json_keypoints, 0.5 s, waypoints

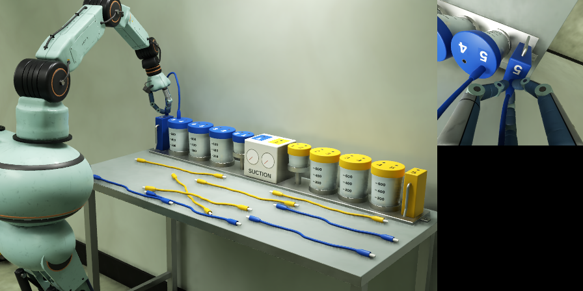R 647 184 165, 23 -17 -96, 21 97 -12, 8, tips 0 -10 145, 11 6 145, -11 6 146. Base. Camera -975 -1518 676, 72 64 -27, 66 -75 0
{"arm": {"points": [619.5, 204.6, 280.4, 643.8, 170.7, 167.0, 649.7, 197.6, 163.6], "thumb": [0.0, -10.5, 145.0], "index": [10.7, 6.3, 145.1], "middle": [-11.0, 6.5, 145.6]}, "base": [0.0, 0.0, 0.000]}

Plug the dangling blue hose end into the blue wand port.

{"arm": {"points": [621.6, 202.9, 259.9, 641.2, 152.4, 148.5, 654.2, 211.7, 140.8], "thumb": [0.0, 22.4, 119.0], "index": [-27.8, -16.3, 104.0], "middle": [29.0, -16.8, 103.1]}, "base": [0.0, -0.1, 0.000]}
